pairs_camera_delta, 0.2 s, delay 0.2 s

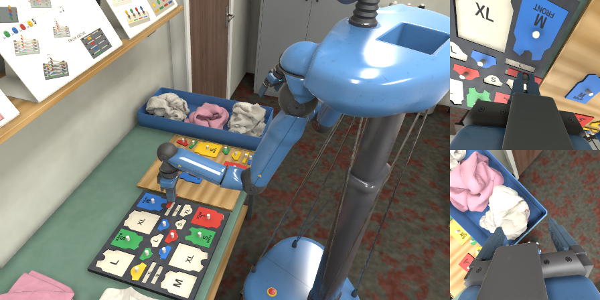R 216 -291 1807, -28 50 82, 80 -35 49, 94. L -210 185 1438, -2 78 62, 15 -61 78, 11. Base. Camera 1105, 2 -79 -62

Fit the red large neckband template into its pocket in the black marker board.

R: position x=+0 y=+0 z=+0 | L: position x=-8 y=+9 z=-6 rotation rx=-0.4 ry=-0.5 rz=-0.2 grip=-11
